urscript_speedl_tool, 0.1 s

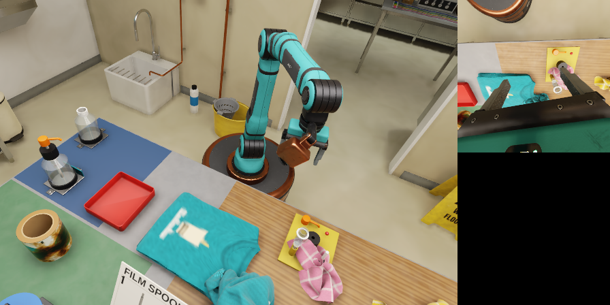R 276 613 603, 0 100 -1, 96 0 -27, 102. Base. Camera 917, 7 71 70, 100 -9 0

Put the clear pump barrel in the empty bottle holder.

speedl(in_tool([-0.098, 0.000, 0.064, -0.09, -0.56, -0.81]), a=5)
rq_move(112)
set_base([0.000, 0.000, 0.00])
